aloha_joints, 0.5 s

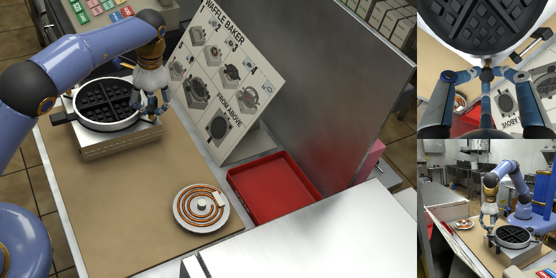R joints -6 36 25 70 -15 78 20, 565 190 127, 0 0 -100, 99 17 0, 23, tips 0 -19 146, 16 11 146, -18 9 145. Torso joints 480. Base. Camera 256 -578 938, 37 56 -74, 88 -46 8
[-0.103, 0.623, 0.435, 1.223, -0.257, 1.353, 0.353, 0.16, 0.000, -0.019, 0.146, 0.016, 0.011, 0.146, -0.018, 0.009, 0.145, 0.480, 0.000, 0.000, 0.000]

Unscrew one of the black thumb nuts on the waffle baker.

[0.007, 0.669, 0.646, 1.212, -0.394, 1.389, -0.710, 0.06, 0.000, 0.010, 0.129, -0.016, -0.012, 0.119, 0.017, -0.007, 0.120, 0.480, 0.000, 0.000, 0.000]
